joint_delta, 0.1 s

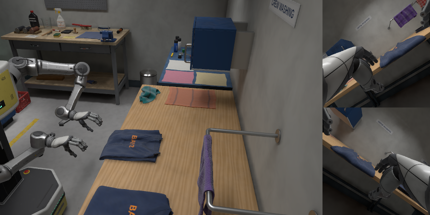R joints 34 42 -76 116 -41 -78 96, 594 -110 820, 69 0 -72, 72 3 69, 74, tips 11 6 134, 25 96 135, 7 96 135, -11 97 132. L joints 71 46 -121 119 -27 -95 132, 597 123 820, 69 -2 -72, -72 4 -69, 74, tips 11 -6 134, 25 -96 135, 6 -96 135, -11 -96 131. Torso joints 652. Base. Camera 1186 -1129 1749, -11 85 -51, 99 13 1

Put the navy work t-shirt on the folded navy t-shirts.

R493477489413376511583501t500500500i500500500m500500500r500500500 L441466534413409464495501t500500500i500500500m500500500r500500500
